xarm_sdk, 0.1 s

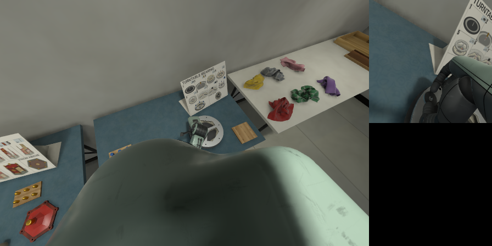R 407 -257 847, 1 1 -100, 92 -39 0, 13, tips 22 33 129, 23 77 131, 8 54 77, -13 51 68. Base. Camera 86 -30 1678, 41 -22 -89, -47 -88 0
arm.set_servo_cartesian([407.1, -256.8, 847.1, 179.8, -0.7, 66.9])
arm.set_gripper_position(99)
arm.move_thumb(22.2, 33.0, 129.3)
arm.move_index(23.3, 77.4, 131.3)
arm.move_middle(8.3, 53.6, 76.6)
arm.move_ring(-13.4, 51.4, 68.3)
base.move(0.0, 0.0, 0.0)

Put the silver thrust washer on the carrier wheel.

arm.set_servo_cartesian([381.8, -302.4, 847.3, 180.3, -0.1, 61.7])
arm.set_gripper_position(0)
arm.move_thumb(22.3, 36.9, 127.4)
arm.move_index(24.2, 72.0, 129.1)
arm.move_middle(8.3, 53.6, 76.5)
arm.move_ring(-13.3, 51.3, 68.4)
base.move(0.2, 0.0, 0.0)
